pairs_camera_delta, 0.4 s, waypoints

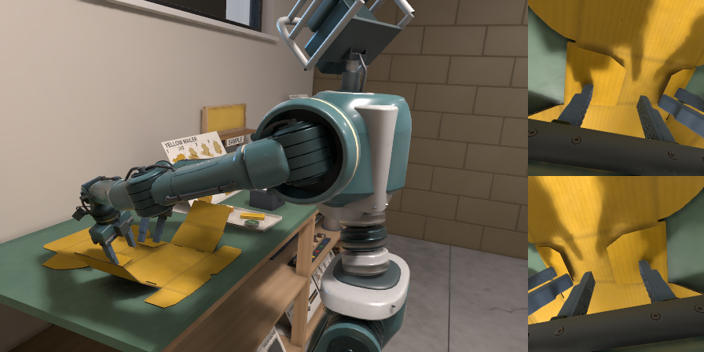R -347 188 1238, -20 98 -9, 37 16 91, 62. L -392 210 1137, 12 83 55, 39 -55 74, 62. Base. Camera 526, 5 -97 -24

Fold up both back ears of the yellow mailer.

R: position x=+33 y=-85 z=+23 rotation rx=+10.1 ry=+1.9 rz=-4.3 grip=+1 | L: position x=-10 y=-66 z=-68 rotation rx=-10.4 ry=-1.4 rz=+4.4 grip=+1
